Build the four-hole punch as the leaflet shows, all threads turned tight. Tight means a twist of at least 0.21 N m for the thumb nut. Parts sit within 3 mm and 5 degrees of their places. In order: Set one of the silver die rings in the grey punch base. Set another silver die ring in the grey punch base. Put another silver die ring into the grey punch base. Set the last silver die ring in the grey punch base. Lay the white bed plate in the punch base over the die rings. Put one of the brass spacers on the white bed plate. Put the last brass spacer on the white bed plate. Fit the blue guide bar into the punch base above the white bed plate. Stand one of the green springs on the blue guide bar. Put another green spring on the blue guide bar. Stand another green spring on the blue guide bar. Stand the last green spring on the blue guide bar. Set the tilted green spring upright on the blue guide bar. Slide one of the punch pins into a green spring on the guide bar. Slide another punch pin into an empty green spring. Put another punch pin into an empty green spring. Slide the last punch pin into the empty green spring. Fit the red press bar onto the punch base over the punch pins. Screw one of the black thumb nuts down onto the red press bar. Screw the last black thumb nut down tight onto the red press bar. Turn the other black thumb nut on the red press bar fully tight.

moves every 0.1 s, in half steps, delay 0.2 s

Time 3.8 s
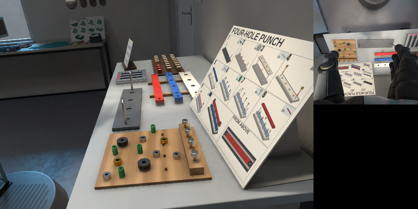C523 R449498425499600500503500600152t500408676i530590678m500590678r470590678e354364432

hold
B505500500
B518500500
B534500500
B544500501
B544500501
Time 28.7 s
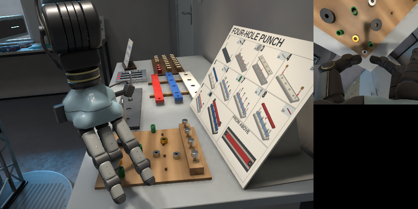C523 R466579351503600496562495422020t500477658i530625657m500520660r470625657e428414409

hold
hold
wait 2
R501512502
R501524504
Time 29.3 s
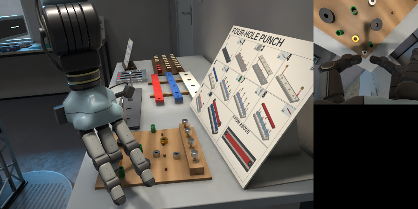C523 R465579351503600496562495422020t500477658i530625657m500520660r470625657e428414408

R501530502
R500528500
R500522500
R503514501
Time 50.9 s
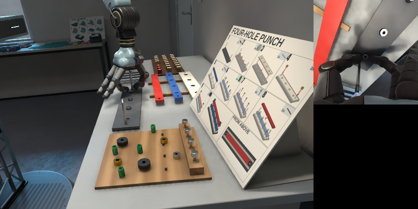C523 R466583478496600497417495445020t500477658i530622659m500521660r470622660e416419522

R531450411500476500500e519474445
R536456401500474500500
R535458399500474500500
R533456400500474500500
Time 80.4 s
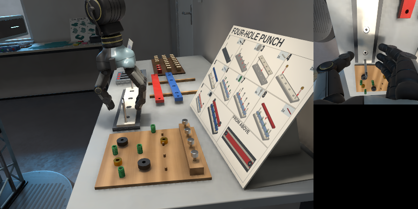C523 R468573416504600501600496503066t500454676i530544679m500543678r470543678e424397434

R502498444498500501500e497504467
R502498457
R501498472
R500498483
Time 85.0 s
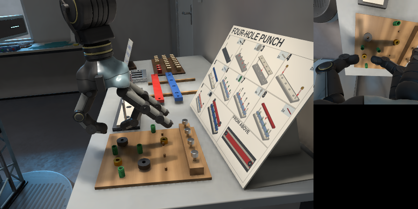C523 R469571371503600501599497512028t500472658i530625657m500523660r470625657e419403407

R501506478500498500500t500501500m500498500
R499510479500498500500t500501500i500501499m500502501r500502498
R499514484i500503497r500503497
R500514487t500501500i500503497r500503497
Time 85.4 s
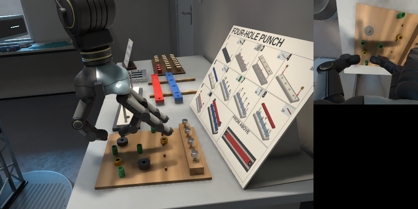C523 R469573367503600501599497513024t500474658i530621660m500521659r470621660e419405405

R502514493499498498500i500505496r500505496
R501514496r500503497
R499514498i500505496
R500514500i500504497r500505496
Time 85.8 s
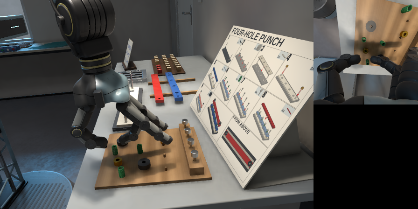C523 R469576364504600501599496514025t500474658i530620661m500522660r470620661e420408402

R501512502i500501498r500503497
R500510500e511510507
R500508500i500501499r500505496e509508508
R501508502i500505496r500505496e505506502
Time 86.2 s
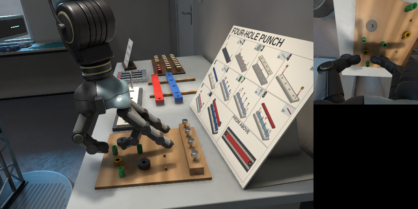C523 R469579364504600501599496515025t500475657i530624657m500522660r470621660e421410400

R500506500i500505496e504504499
R500504500i500502498r500503497e501504497
Re502504499
R498502501i500501499
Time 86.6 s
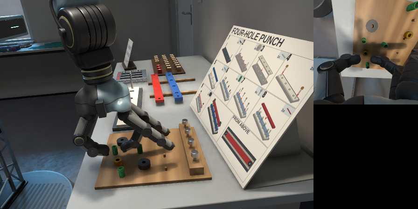C523 R470581364504600501599496515025t500475657i530625657m500522660r470624658e422411401

hold
hold
hold
hold
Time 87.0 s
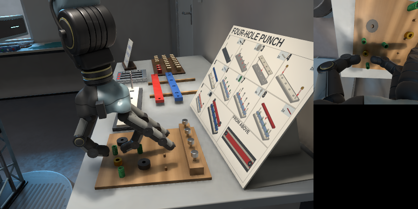C523 R469581364504600501599496515025t500475657i530623658m500522660r470625657e422411401

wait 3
R500508500
R501518502
R503526501
R503528501
R500522500
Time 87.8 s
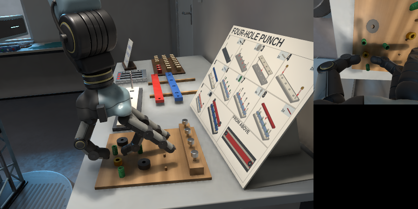C523 R470584364504600501599496515025t500475657i530623658m500522660r470625657e424414400

R500516500
R500512500
R500508500
R500504500
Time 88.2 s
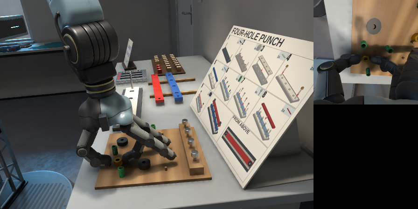C523 R470589364504600501599496515025t500475657i530623658m500522660r470625657e425417399

Rt500500501
hold
R501502502500500500500
Rt500501501i500501499m500499500
Rt500504501m500495500
hold
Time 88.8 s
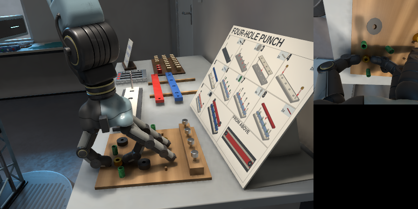C523 R469589364503600501599497514024t500475657i530623658m500522660r470625657e425417399

Rt500504501i500502498m500495500
Rt500503501m500495500
Rt500499500i500501499m500498499r500498502
Ri500499500r500495504
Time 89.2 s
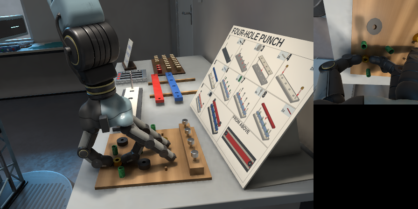C523 R469589364503600501599497514017t500478657i530622659m500519660r470625657e425417399

Ri500499501r500494505
Rm500499499r500494505
R500502500
Rt500501501i500500499m500498500r500497503
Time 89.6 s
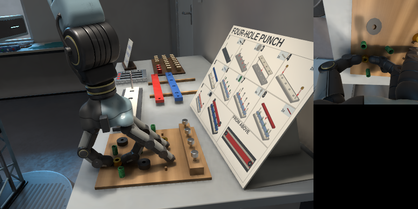C523 R470589364503600501599497515017t500478657i530619662m500518660r470620661e425417399

hold
R500496500
R500492500i500497503m500498499r500502498
R500486500
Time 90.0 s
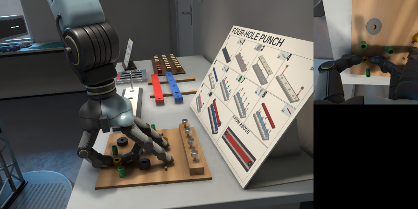C523 R470589364503600501599497515017t500478657i530619662m500518660r470617664e425417399

R500482500
R500476500t500502499i500500499
R500474500i500503498
R500476500i500502498
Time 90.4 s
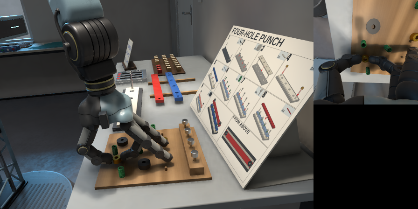C523 R470586364504600501599496514017t500478658i530617664m500517660r470615665e424415400

R500484500i500498501
hold
R498498501
hold
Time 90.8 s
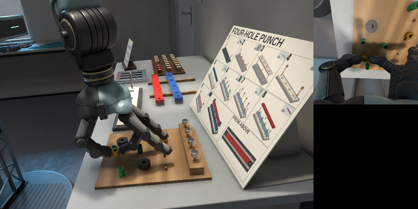C523 R470581364504600501599496514016t500478658i530617663m500517660r470615665e423412401

hold
R501488502
R501474510
R499460534
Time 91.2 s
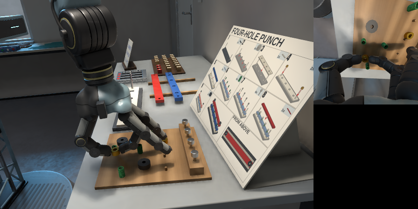C523 R470581364504600501599496514016t500478658i530615664m500517660r470615665e422411401

R497454560
R498448581
R500446591
R499446596
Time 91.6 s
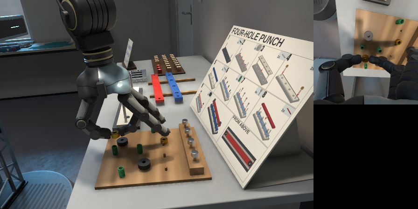C523 R469572373504600501599496514016t500478658i530615664m500517660r470615665e420404407

R499446596
R500446593
R499450589
R498458579
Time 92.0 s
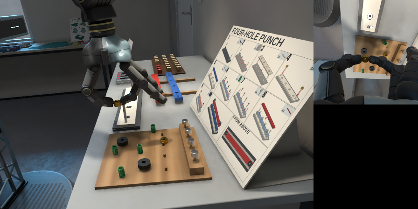C523 R469560394504600500599496514016t500478658i530615664m500517660r470615665e416393423

R499470566
R502500542
R500528519
R499532504
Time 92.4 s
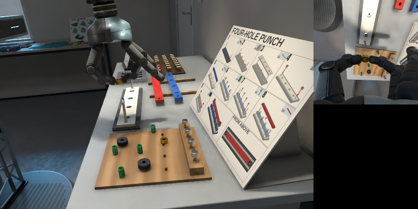C523 R469553410504600500599496514016t500478658i530615664m500517660r470615665e411385435

R500518500
R498506501
R500504500
hold
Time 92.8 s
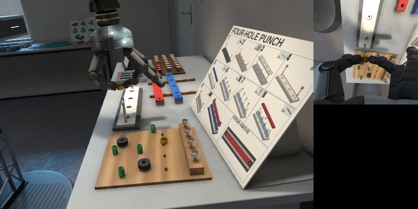C523 R469558411504600500599496514016t500478658i530615664m500517660r470615665e415388436

hold
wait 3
R500510500
R500520500
R502526499
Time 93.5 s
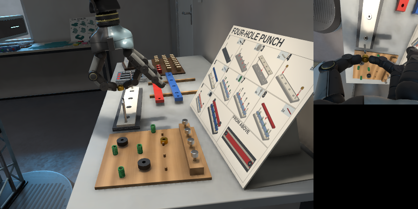C523 R469558411504600501599496514016t500478658i530615664m500517660r470615665e415388435

R502524499
R500520500
R500516500
R500514500
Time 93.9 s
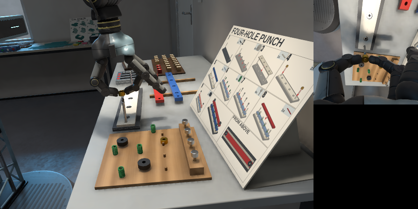C523 R469564411503600501599497515016t500478658i530615664m500517660r470615665e419392434

R500514500
R500524500
R500536500
R500544500
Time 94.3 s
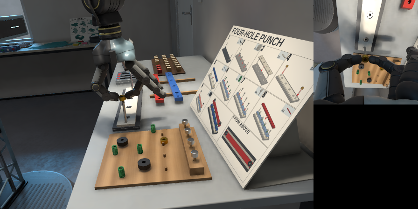C523 R469567411504600501599496515016t500478658i530615664m500517660r470615665e421395432

R500548500
R500548500
R500544500
R500532500
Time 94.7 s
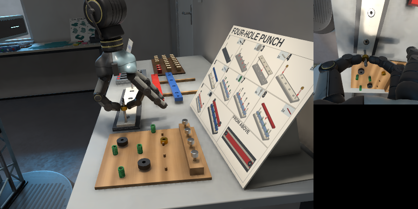C523 R469576411503600501599497514016t500478658i530615664m500518660r470615665e425400430

R500522500
R500514500
R498510501
R500508500
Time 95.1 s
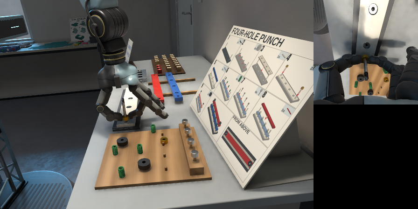C523 R469583411503600501599497514016t500478658i530615664m500518660r470615665e429406428

R500508500m500499500r500503497
Rt500501500r500501499
Rt500499501m500501500r500501500
hold
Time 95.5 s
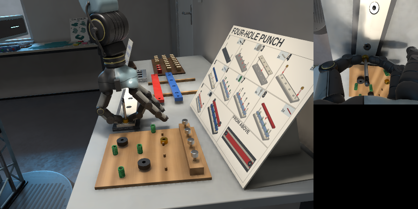C523 R469585411503600501599497514016t500478657i530615664m500518660r470615665e430407427

Rt500498501m500501500
Rt500497501m500501500r500501500
Rt500495501m500503500r500498502
Rt500494501m500504500r500499501
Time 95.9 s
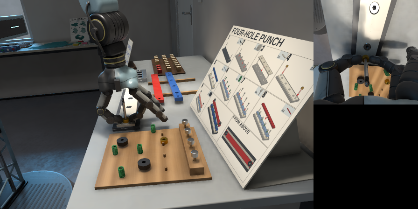C523 R469585411503600501599497514018t500478657i530615664m500519660r470614665e430407427

Rr500501500
Rt500494502
hold
Rm500501500
